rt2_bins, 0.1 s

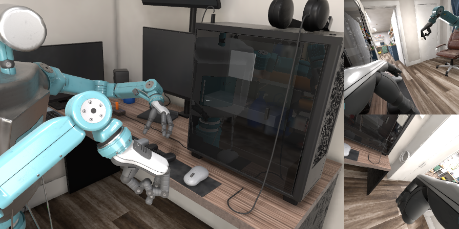R 557 -354 228, 0 0 -100, 100 0 0, 0, tips 21 44 81, 17 48 124, 6 44 74. L 558 171 129, -24 -55 -80, -69 68 -25, 96, tips 15 12 123, 21 -106 124, 4 -106 125. Camera 575 -824 602, 4 93 -37, 100 -3 4

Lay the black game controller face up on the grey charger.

0 128 128 128 128 128 128 255 128 128 128 128 128 128 128 128 128 131 123 124 134 125 125 0 128 128 128 128 128 128 128 128 128
